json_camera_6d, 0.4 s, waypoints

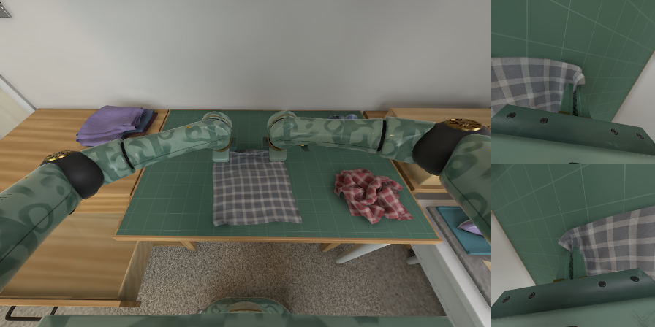R 96 -44 656, 0 19 98, 0 98 -19, 3. L -73 -41 656, 1 19 98, 1 -98 19, 3. Base. Head 0 52. Camera 1323, 0 -62 -78
{"right": {"position": [0.096, -0.044, 0.656], "rotation": [1.000, 0.004, 0.002, -0.004, 0.983, -0.185], "gripper": 0.003}, "left": {"position": [-0.073, -0.041, 0.656], "rotation": [-1.000, -0.007, 0.008, 0.009, -0.982, 0.189], "gripper": 0.003}, "base": [0.000, 0.000, 0.000], "head": [0.002, 0.901]}

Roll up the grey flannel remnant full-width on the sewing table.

{"right": {"position": [0.098, -0.031, 0.653], "rotation": [1.000, 0.008, -0.005, -0.008, 0.998, 0.061], "gripper": 0.006}, "left": {"position": [-0.073, -0.028, 0.652], "rotation": [-1.000, -0.008, 0.009, 0.008, -0.998, -0.057], "gripper": 0.006}, "base": [0.000, 0.000, 0.000], "head": [0.002, 0.902]}
